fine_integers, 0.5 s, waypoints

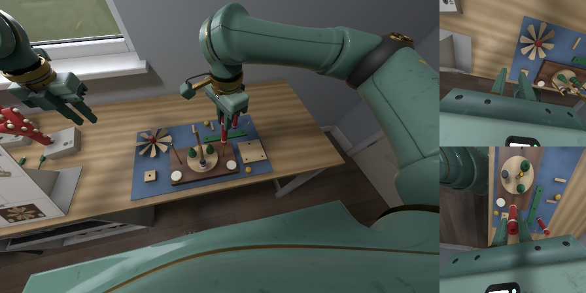R 418 -85 245, -1 0 -100, 92 38 -1, 20. L 500 297 259, 0 0 -100, 0 -100 0, 26. Base. Camera 148 -14 570, 51 -11 -85, -21 -98 0
41789,-8495,24521,-17404,-26097,120,1998,49977,29727,25916,31393,39,-21,2632,0,0,0

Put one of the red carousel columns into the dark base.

41818,-8437,17521,-17405,-26095,103,0,49981,29739,25913,31394,42,-9,2632,-1,-4,0
